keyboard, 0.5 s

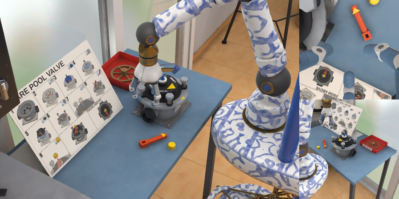R -4 1015 1215, 1 100 0, -48 1 -88, 48, tips 0 -34 147, 27 16 147, -27 15 147. Base. Camera 1195, 0 64 76, 100 0 0

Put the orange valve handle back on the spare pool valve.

> a11 f36 s32 q12 x7 thumb 0 -1 0
